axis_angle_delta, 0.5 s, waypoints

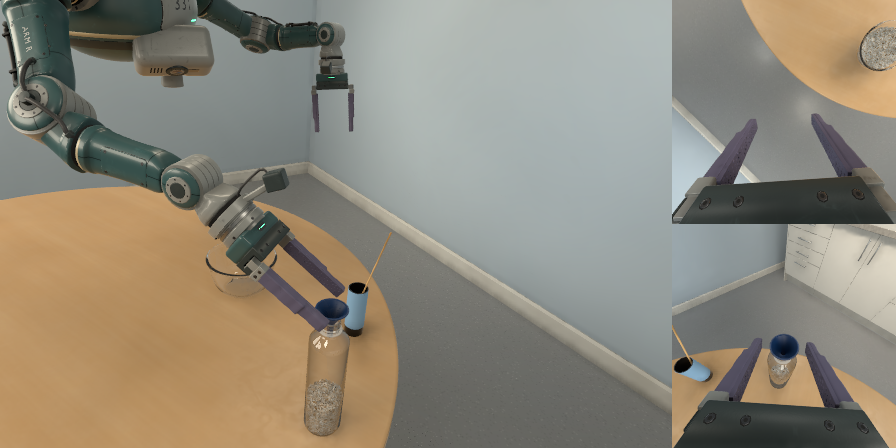R 520 -382 223, 81 -7 -59, -8 -100 0, 64. L 381 307 269, 13 -10 -99, -98 -14 -12, 80. Camera 597 -824 569, -15 88 -46, 98 20 8

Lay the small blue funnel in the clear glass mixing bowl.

right position: 1.1 -0.2 -1.0; rotation: 0.66 0.74 -0.13 0.5; gripper: 4.0
left position: 0.0 0.0 0.0; rotation: -0.68 0.72 -0.16 0.1
